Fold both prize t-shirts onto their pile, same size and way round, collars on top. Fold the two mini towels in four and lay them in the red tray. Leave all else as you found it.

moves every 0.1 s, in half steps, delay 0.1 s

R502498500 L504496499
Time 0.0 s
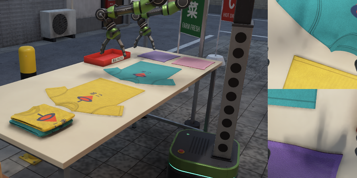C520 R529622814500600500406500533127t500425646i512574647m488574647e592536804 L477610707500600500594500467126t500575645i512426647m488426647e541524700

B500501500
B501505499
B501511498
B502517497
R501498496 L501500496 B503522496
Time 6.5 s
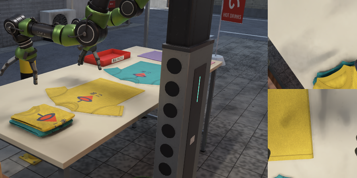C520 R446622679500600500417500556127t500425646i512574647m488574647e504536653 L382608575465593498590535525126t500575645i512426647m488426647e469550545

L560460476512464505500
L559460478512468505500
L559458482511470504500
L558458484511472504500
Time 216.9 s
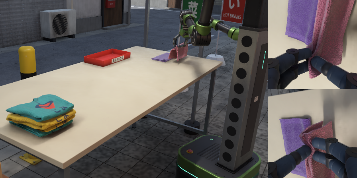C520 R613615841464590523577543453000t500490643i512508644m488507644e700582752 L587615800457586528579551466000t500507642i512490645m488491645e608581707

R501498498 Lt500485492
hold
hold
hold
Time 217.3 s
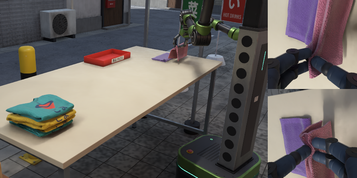C520 R613615841463590523577543453000t500490643i512508644m488507644e700582752 L587615800457586528579551466000t500507642i512491645m488491645e608581707

hold
hold
hold
R503508497500500498500 L501508498
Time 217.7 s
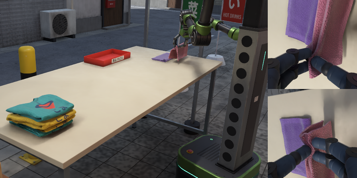C520 R613615841463590523577543453000t500490643i512508644m488507644e700582752 L587615800457586528579551466000t500507642i512491645m488491645e608581707

R505516495 L505516495
R508522492499500496500 L510524491500498500500
R514522489497500497500 L514522489
R519518485497500495500 L519518485
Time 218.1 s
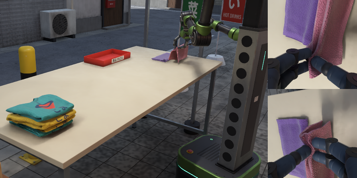C520 R614617840465591523578542453000t500490643i512508644m488507644e700582752 L588617799457586528580551467000t500507642i512491645m488491645e608581707

R525514482 L525514482500500498500
R528512481497500495500 L528512481
R530512479497500495500 L532512480499500496500
R530516479497500495500 L530516479497500497500
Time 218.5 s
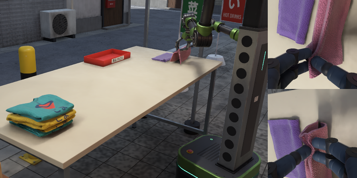C520 R618620838467592521579539452000t500490643i512508644m488507644e702581749 L592620797457586527580550467000t500507642i512491645m488491645e609581704

R530518479496500493500 L530520479497500495500
R530524481496500493500 L528524479497500495500
R528524481496500493500 L528526479497500495500
R528526481496500493500 L528526479496500493500
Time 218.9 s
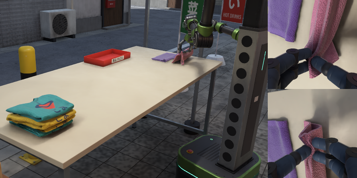C520 R623624834471594519580535451000t500490643i512508644m488507644e704580746 L597624793460588526581547466000t500507642i512491645m488491645e610582701

R528526479494500493500 L528526481496500493500
R528526481494500493500 L528526481496500493500
R526526481496500493500 L528528481496500493500
R526528481496500493500 L526528481496500493500
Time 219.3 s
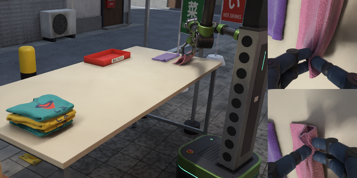C520 R628629831475596516582529450000t500490643i512508644m488507644e706579743 L602629790464590523583543465000t500507642i512491645m488491645e610582698

R526528481496500493500 L526528481496500493500
R526528481496500493500 L525526482494500493500
R525526482496500493500 L525526482494500493500
R523526482496500493500 L523526482496500493500
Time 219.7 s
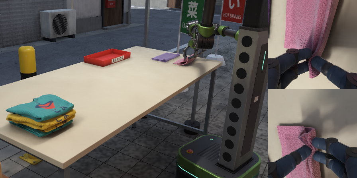C520 R632633829479597514583525450000t500490643i512508644m488507644e706579741 L606633787467592521585539464000t500507643i512491645m488491645e611582696

R523524484494500493500 L523526484496500493500
R521524485 L521524485
R522522487497502495500i500488495 L519522485497500495500
R520522487497502495500 L519522485497500495500
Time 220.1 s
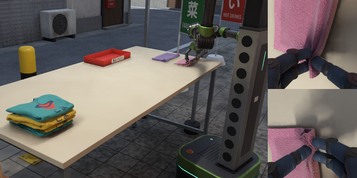C520 R636638826483598511583521449000t500490643i512508644m488507644e707578738 L610638785470594519586535463000t500507643i512491645m488491645e611583695

R516520488497500495500 L518520488497500495500
R510514491 L512514491
hold
hold
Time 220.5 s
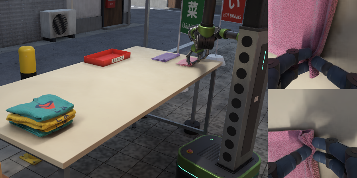C520 R638641824485598510584518449000t500490643i512508645m488507644e707578738 L612641783472595517587532462000t500507643i512491645m488491645e611583694

hold
R501498498 Lt500485492
R503498497t500511495i500493497m500493497 L501498498t500490495i500509496m500509496
R505498497t500498500i500504500m500505500 L503498497t500504501i500497500m500497500
R505498497t500492502i500508502m500509502 L505498495t500509503i500494501m500494501
R505496495t500483503i500517502m500517502 L505496495t500519503i500484501m500484501
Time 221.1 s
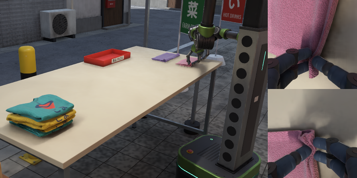C520 R639641824485598510584518449004t500489643i512510645m488510645e707577737 L613641783473595517587532462003t500509643i512489646m488489646e611583694

R505496495t500489503i500509502m500510502 L505496495t500511502i500492501m500492501
R505492495t500488501i500512501m500512501 L505492497t500512500i500489500m500489500
R503490497t500497500i500503500m500504500 L503490497t500503500i500497500m500497500
R501480498t500492500i500508500m500508500 L501480498t500508500i500491500m500491500
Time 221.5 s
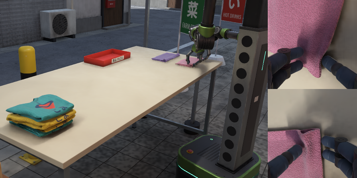C520 R640640824485598510584518449033t500474646i512524647m488524647e708577737 L614640782473595517587532462030t500525645i512477647m488477646e611583693

R498470500t500495500 L498470500t500504500i500496500m500496500
R493454504 L493454504t500507500i500493500m500493500
R486440511 L484442510502498500500t500503500i500497500m500496500
R489432523 L473432517506488501500t500504500i500495500m500495500
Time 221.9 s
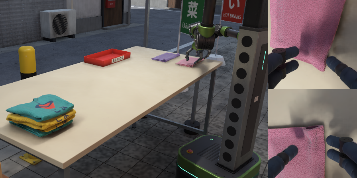C520 R639634824485598510584518449044t500469646i512530647m488530647e708577737 L613634783473595517587532463044t500532646i512470647m488470647e611583694

R493432532 L466434520510478500500i500497500
R500452527 L473452515510478500500
L485474508506486501500
R500492502
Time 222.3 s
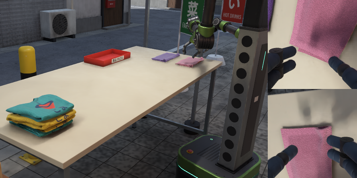C520 R638625829485598510584518449045t500469646i512530647m488530647e705579740 L608625786471594519590533473049t500534646i512467647m488467646e611582695

hold
hold
hold
R502496501 L497500503501490498500
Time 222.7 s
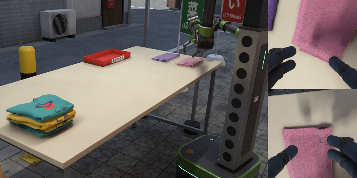C520 R638625829485598510584518449045t500469646i512530647m488530647e705579740 L608625786470594519591534474049t500534646i512467647m488467646e611582695

R505494503 L493500506501480498500m500501500
R508490506500498498500 L488502509503470495500
R510490506 L488502509503468495500t500499500i500501500
R510490508 L486502510503466493500
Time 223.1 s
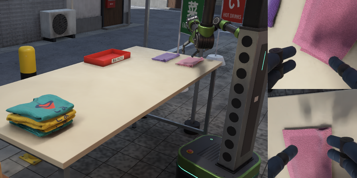C520 R638624830485598509584517449045t500469646i512530647m488530647e704579741 L606625787470594517593532485049t500534646i512467647m488468646e610582696

R510490508 L486502510503466493500
R510490508500498498500 L486504510502464491500t500496499i500503499m500503499
R510488508 L486504510502462491500t500498500i500502500m500502500
R511488510500498498500 L486506510502462491500t500497500i500503500m500502500
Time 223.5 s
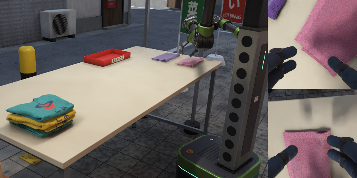C520 R640622832486599509585516450045t500469646i512530647m488530647e702579742 L604626789472595511596527508044t500531645i512469646m488469646e610582697

R511486510500498498500 L484506510502462491500t500500501i500501500
R511486510 L484508510502462491500
R511486510500498498500 L484506510502460489500t500499500
R511486510500498498500 L484508510504460489500t500499499m500501500
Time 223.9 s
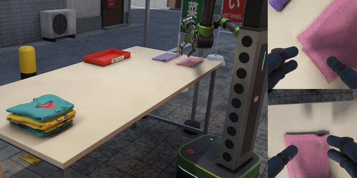C520 R642620833487599508586516451045t500469646i512530647m488530647e701580743 L601627791475597506593523527043t500531646i512471646m488470646e609582698

R512486509500496498500 L484508510504460489500m500499500
R512486509 L484510510503462487500t500496499i500502500m500502500
R512486509 L482510510503460487500t500499500
R511488510500498498500 L482510512503462487500t500497500i500503500m500503500
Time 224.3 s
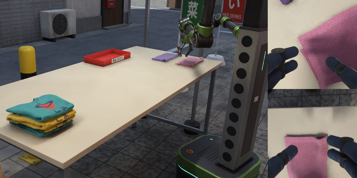C520 R644618835488599508587515452045t500469646i512530647m488530647e699580744 L599629793481598502586516548040t500528645i512471646m488471646e609582699

R511488510 L484512510503462487500t500500501i500501500
R511488510500498498500 L484512510503464487500t500498500i500501500
R511488510500498498500 L484514510503464485500t500501500i500500501m500500501
R511488510 L484514510503464485500m500501500
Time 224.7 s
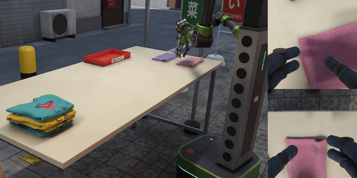C520 R645616837489599507587514453045t500469646i512530647m488530647e698581746 L596631795488599500574509567037t500527645i512473646m488473646e608582700

R510488508500498498500 L485514508503466485500t500501500
R508488508 L485514508503468487500i500501500
R508488506500498498500 L487520505502470489500
R508490506 L491538504502480491500
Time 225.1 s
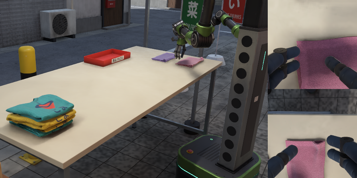C520 R647614839490599507588513454045t500469646i512530647m488530647e696581748 L593634797498600500558502581037t500528645i512473647m488474646e607582700

R508492506 L496554501501490496500
R505494505500498500500 L500548498
hold
hold
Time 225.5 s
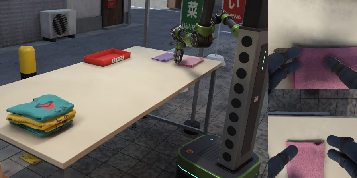C520 R648613841490599507588512455045t500469646i512530647m488530647e696582749 L593642798500600500554500584037t500528645i512473647m488474646e607582700

R501498498
L500500498
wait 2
L500502500
L501504498
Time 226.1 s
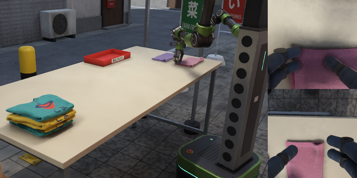C520 R648613840490599507588512455045t500469646i512530647m488530647e696582749 L592642798500600500554500584037t500528645i512473647m488474646e607582700

L501506498
L501506498
L501506498
L500506498
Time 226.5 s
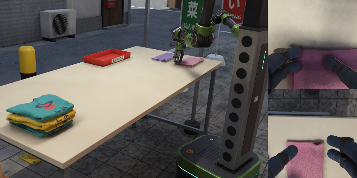C520 R648613840490599507588512455045t500469646i512530647m488530647e696582749 L593643798500600500554500584037t500528645i512473647m488474646e607582700

Lm500500501
Lt500498500i500503499m500502500
Lt500490498i500509498m500507499
L501504498t500483495i500514496m500513497
L501502498t500483494i500514496m500513496
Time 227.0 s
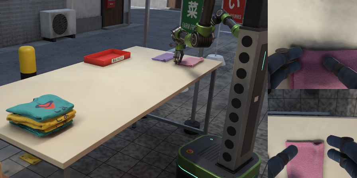C520 R648613840490599507588512455045t500469646i512530647m488530647e696582750 L592643798500600500554500584028t500523644i512478646m488477646e607582700

L501502498t500486495i500512497m500512497
Lt500495499i500506499m500506499
L501502498t500501502i500501501m500501501
Lt500504504i500499502m500498502
Lt500505503i500498502
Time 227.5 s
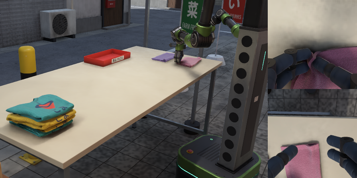C520 R648613840490599507588512455045t500469646i512530647m488530647e696582749 L593643798500600500554500584006t500511642i512489644m488488644e607582700

L500502498t500504503i500498502m500497502
L500504498t500504502
Lt500504502i500498501m500497502
Li500498501
Lt500505502i500496501m500496502
Lt500507502i500494501m500494502
L499504496t500507502i500493501
Lt500507502i500494501m500493502
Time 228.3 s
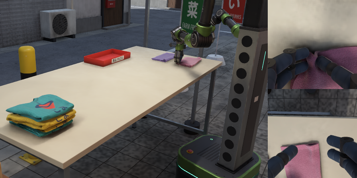C520 R648613840490599507588512455045t500469646i512530647m488530647e696582750 L593643798500600500554500584011t500515644i512486646m488486645e607582700

L501504496t500507502i500495501m500493502
Lt500501501i500500501m500499501
L501504498t500496499i500505499m500503499
Lt500490497i500509498m500507498
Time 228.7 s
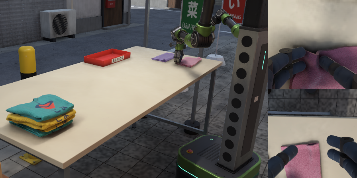C520 R648613840490599507588512455045t500469646i512530647m488530647e695582750 L593643798500600500554500584019t500518645i512481646m488483646e607582700

Lt500489496i500509497m500509498
Lt500486494i500511496m500511496
Lt500490496i500509497m500509497
Lt500489495i500511496m500511496
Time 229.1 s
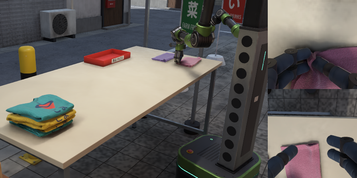C520 R648613841490599507588512455045t500469646i512530647m488530647e696582750 L593643798500600500554500584001t500508641i512490644m488490644e607582700

hold
L501502498
L501504498t500490496
Lt500491497i500508497m500509497
Lt500492497m500508497
Lt500493497i500508497
Lt500494498i500507498m500507498
Lt500489495i500511496m500511496
Lt500488494i500512495m500512495
Lt500487494i500512495m500513495
hold
Li500512495
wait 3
L500492498
L501486498
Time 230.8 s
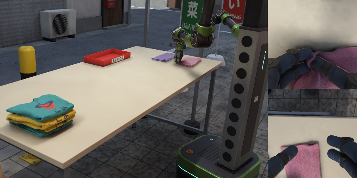C520 R648613840490599507588512455045t500469646i512530647m488530647e696582750 L593643798500600500555500584000t500507642i512491645m488491645e607582700

L503476495
L506470492t500487493i500513494m500513494
L510464491
L512462491
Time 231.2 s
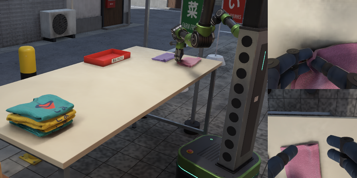C520 R648613841490599507588512455045t500469646i512530647m488530647e696582749 L593640797500600500554500584000t500507642i512491645m488491645e607582700

L514462490
L518462488
L520466487
L520468487
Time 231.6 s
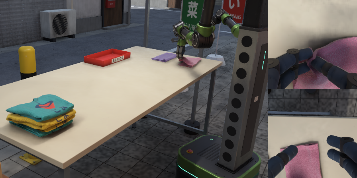C520 R648613841490599507588512455045t500469646i512530647m488530647e696582749 L596633795500600500554500584000t500507642i512491645m488491645e608582697

L518474488
L516478488
L510486491
hold
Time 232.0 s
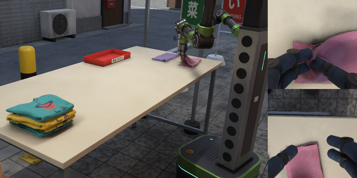C520 R648613840490599507588512455045t500469646i512530647m488530647e696582749 L598629794500600500554500584000t500507642i512491645m488491645e609582696

hold
L501498498
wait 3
R491502498501490496500
R480504501500480492500 L502500500
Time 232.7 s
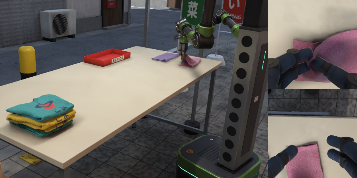C520 R648613840490599507588512455045t500469646i512530647m488530647e696582749 L599629793500600500554500584000t500507642i512491645m488491645e609582695

R472506503500472490500 L502502500
R470508503500470490500
R467508501500468490500 L500502500
R467508500500466490500t500501500i500499500m500499500 L500500500
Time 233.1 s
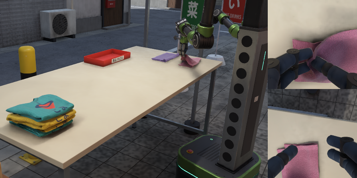C520 R644615841495600505595507469045t500469646i512530647m488530647e694582754 L599629794500600500554500584000t500507642i512491645m488491645e609582695

R467508500500464490500 L502502500
R467510498500464490500
R467510498500464492500 L502502501
R464510496500462492500
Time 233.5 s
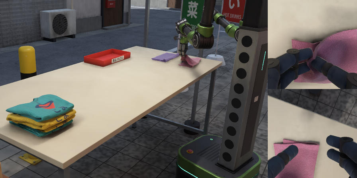C520 R637617841501600505600500492043t500469646i512529647m488530647e692583762 L599629794500600500555500584000t500507642i512491645m488491645e609582696

R466512494500462492500 L500500502
R466512494498460492500m500499500 L500500500
R465514492499460494500 L500502502
R465514492499458494500
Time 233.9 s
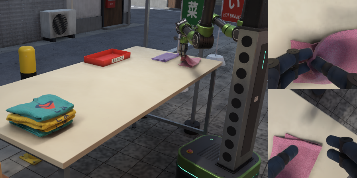C520 R632619841504600505599496512043t500470646i512529647m488529647e689583766 L599630794500600500555500584000t500507642i512491645m488491645e609582696

R465516490499458496500 L502502501
R466516487499458496500t500501500i500499500m500499500 L502502500
R466518485499458496500 L502502500
R466518485500458498500t500502500 L502502500
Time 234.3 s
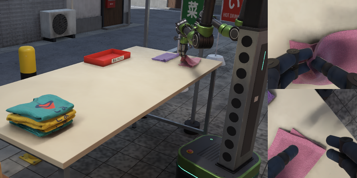C520 R626622839505600506593493536042t500470646i512529647m488528647e686582771 L599630795500600500554500584000t500507642i512491645m488491645e609582696

R468518485498458499500i500499500 L502502500
R467518483496458499500 L502502500
R469518483496460499500 L500502502
R469518481496460501500i500499500m500499500 L500502502
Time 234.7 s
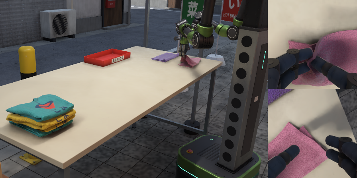C520 R620625837505600505579492560040t500471646i512528647m488528647e682582776 L600631795500600500554500584000t500507642i512491645m488491645e609582697

R471518480496460501500
R471520480497460503500 L502502500
R470520478497460503500
R472520478495462503500t500501500i500499500m500499500 L502502500
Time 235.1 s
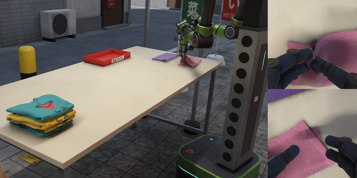C520 R615628834504600505565494575039t500471646i512527647m488527647e679581778 L600631796500600500554500584000t500507642i512491645m488491645e609582697

R472520478495464503500
R474520477495464503500 L502502500
R476520477495466503500
R478524478495468503500 L502502501
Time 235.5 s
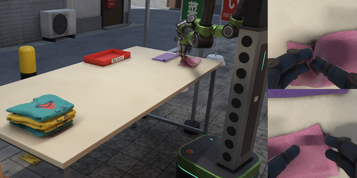C520 R610633830501600502545498589038t500472646i512527647m488527647e675580781 L600632796500600500555500584000t500507642i512491645m488491645e609582697

R484540485497478503500
R492558492
R499550496
hold
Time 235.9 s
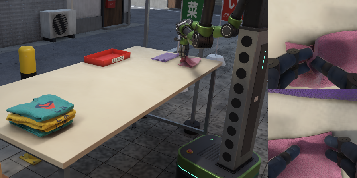C520 R608640828500600500536500593038t500472646i512527647m488527647e674579782 L600632796500600500555500584000t500507642i512491645m488491645e609582697

hold
hold
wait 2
R500500498
R500502498
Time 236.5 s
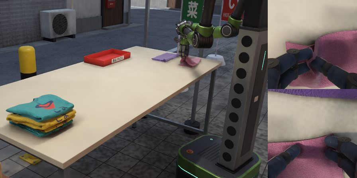C520 R608642828500600500536500593038t500472646i512527647m488527647e674579782 L600632796500600500554500584000t500507642i512491645m488491645e609582697

R501504498
R501504498
R501504498
hold
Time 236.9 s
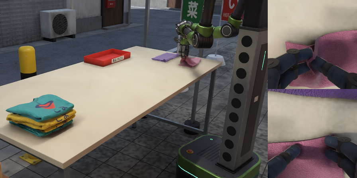C520 R608642828500600500536500593038t500472646i512527647m488526647e674579782 L600632796500600500554500584000t500507642i512491645m488491645e609582697

hold
Rt500501500i500499500
R501504498t500506498i500496499m500496499
Rt500510497i500493498m500493498
Rt500512497i500491498m500491498
Rt500507498m500494499
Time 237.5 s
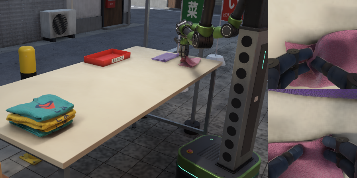C520 R608643828500600500536500593023t500481643i512521645m488521645e674579782 L600632796500600500554500584000t500507642i512491645m488491645e609582697

Rt500503500i500497500m500497500
Rt500500501m500499501
R500502498t500498501i500501501m500500501
Rt500498501
Rt500498501m500501501
Rt500498501
Rt500498501i500502501m500502501
Rt500498501m500503501
Rt500497501i500501501m500501502
Rt500500501i500498501m500499502
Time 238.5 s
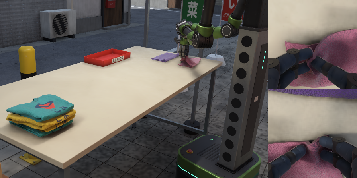C520 R608643828500600500536500593022t500481645i512519646m488519645e674579782 L600632796500600500554500584000t500507642i512491645m488491645e609582697

Rt500503499i500498499m500500501
Rt500512496i500491497m500494498
Rt500517493i500487495m500489496
Rt500515493i500488496m500488496
Rt500512495i500490497m500490497
